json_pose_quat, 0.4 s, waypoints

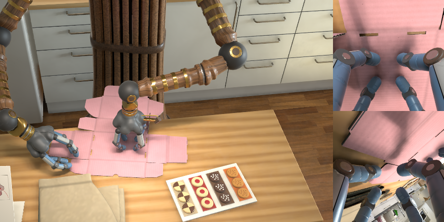R 671 -145 886, 0 75 -67, 1 67 75, 45, tips 0 -31 178, 34 0 179, 0 33 179, -34 0 179. L 559 80 870, 1 0 -100, 71 70 1, 48, tips 0 34 179, 34 0 178, 0 -34 178, -33 0 178. Base. Camera 1837 226 2365, -70 0 -71, -5 100 5
{"right": {"position": [0.671, -0.145, 0.886], "rotation": [0.000, 0.003, 0.913, 0.409], "gripper": 0.045, "thumb": [0.000, -0.031, 0.178], "index": [0.034, 0.000, 0.179], "middle": [0.000, 0.033, 0.179], "ring": [-0.034, 0.000, 0.179]}, "left": {"position": [0.559, 0.080, 0.870], "rotation": [0.003, 0.385, 0.923, 0.003], "gripper": 0.048, "thumb": [0.000, 0.034, 0.179], "index": [0.034, 0.000, 0.178], "middle": [0.000, -0.034, 0.178], "ring": [-0.033, 0.000, 0.178]}, "base": [0.000, 0.000, 0.000]}

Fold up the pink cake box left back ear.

{"right": {"position": [0.666, -0.144, 0.948], "rotation": [0.002, 0.002, 0.914, 0.406], "gripper": 0.050, "thumb": [0.000, -0.035, 0.180], "middle": [0.000, 0.034, 0.179], "ring": [-0.033, 0.000, 0.179]}, "left": {"position": [0.557, 0.081, 0.858], "rotation": [-0.001, 0.385, 0.923, 0.002], "gripper": 0.036, "thumb": [0.000, 0.029, 0.177], "index": [0.026, 0.000, 0.175], "middle": [0.000, -0.027, 0.175], "ring": [-0.025, 0.000, 0.175]}}
